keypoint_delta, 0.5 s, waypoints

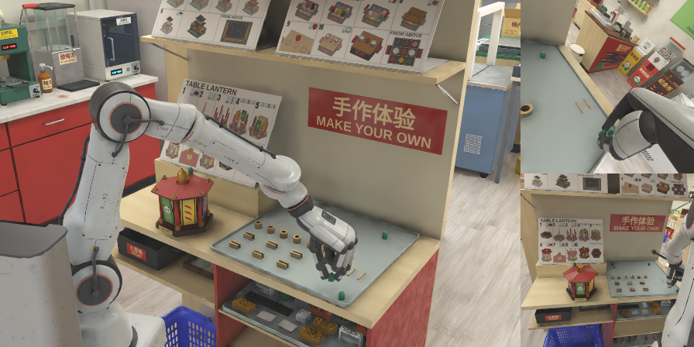R 178 776 1177, -1 100 0, 97 1 -23, 0, tips 21 51 176, 23 83 178, 9 62 93, -14 58 82, -30 58 74. Base. Camera 831, 0 39 92, 100 0 0

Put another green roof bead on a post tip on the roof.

R486489510500499500500499500t501511497i501489497m500500497r499500499l500501498 B499500500
